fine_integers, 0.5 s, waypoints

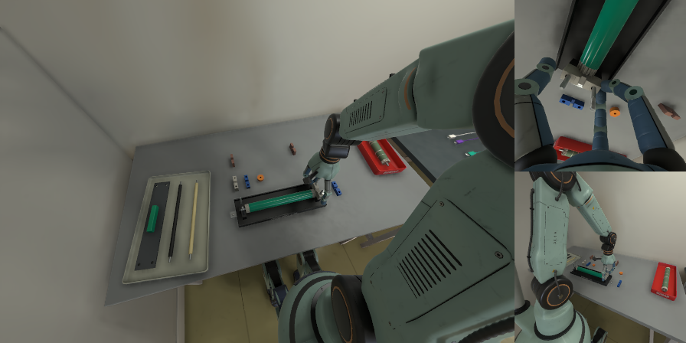R 306 -84 54, 1 0 -100, 100 -1 1, 46, tips 0 -76 146, 7 5 146, -7 5 146. Base. Head -14 56. Camera 51 193 591, 54 -14 -83, -24 -97 0
30561,-8402,5431,22338,22063,117,4610,0,-7637,14635,698,462,14637,-688,484,14634,0,0,0,-2455,9780

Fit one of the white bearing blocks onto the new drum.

31384,-7308,9376,22339,22065,114,4390,0,-7570,14620,565,309,14550,-545,322,14573,-17,6,0,-2452,9773
